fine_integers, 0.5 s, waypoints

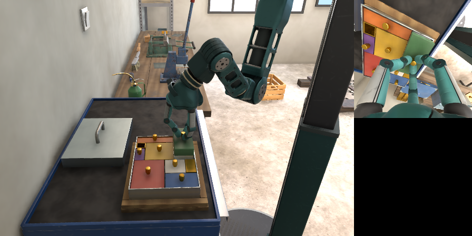R 235 337 1066, 2 2 -100, -92 -39 -3, 9, tips 0 -12 152, 11 7 152, -11 6 152. Base. Camera -39 927 1485, 39 -78 -49, -89 -45 0
23458,33716,106573,-25918,17249,-86,854,0,-1168,15202,1149,663,15227,-1105,638,15213,0,0,0

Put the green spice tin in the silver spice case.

23466,33668,104158,-25916,17248,-90,0,0,-206,14733,-251,263,14427,95,138,14513,6,-1,-2
